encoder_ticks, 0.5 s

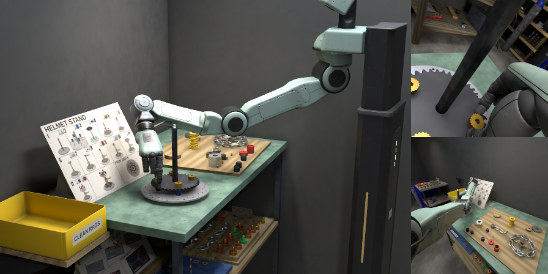R joints -41 62 46 42 -107 -74, 504 542 65, -9 -2 -100, -64 77 4, 10, tips 19 36 148, 21 78 149, 8 52 78, -13 49 69. Torso joints 507. Camera -607 2163 763, 48 -84 -27, -87 -49 0
1583,2754,2576,2523,825,1206,10,19,36,148,21,78,149,8,52,78,-13,49,69,507

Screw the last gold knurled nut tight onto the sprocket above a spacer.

1580,2781,2519,2519,819,1144,0,21,58,142,24,58,143,8,51,84,-13,49,74,506
